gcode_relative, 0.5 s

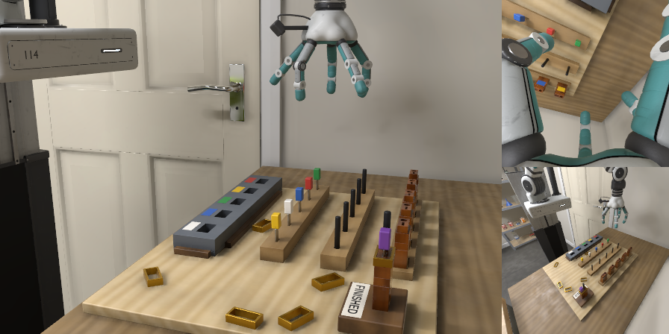R 515 343 230, 0 0 -100, 40 92 0, 121, tips 0 -71 147, 112 -37 129, 39 54 147, -39 54 147, -112 -37 129. Base. Camera 853 -639 343, -44 86 -25, 89 46 -1

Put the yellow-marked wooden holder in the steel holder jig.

G91 G1 X70.5 Y-0.5 Z-35.2 A-0.1 B0.3 C-25.0 S84.8
M100 (thumb) 0.0 12.6 0.0
M100 (middle) -10.6 -13.3 0.0
M100 (ring) 10.6 -13.4 0.0
